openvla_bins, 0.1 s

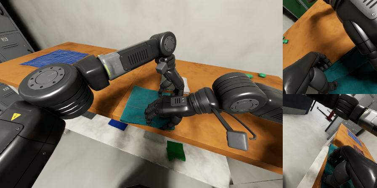R 57 105 337, -23 68 70, -94 -33 0, 40, tips 15 20 125, 21 74 125, 4 75 125, -12 75 121, -27 77 109. L 118 12 446, -23 67 70, -95 -32 0, 45, tips 15 -17 124, 21 -77 125, 4 -77 125, -13 -77 121, -27 -79 109. Head -10 30. Camera 1212, 4 -72 -69

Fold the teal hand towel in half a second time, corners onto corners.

128 128 128 128 128 128 107 128 128 128 128 128 128 128 128 128 128 128 128 128 128 128 128 128 128 128 128 128 124 128 128 128 128 128 128 128 128 128 128 128 128 128 128 128 128 128
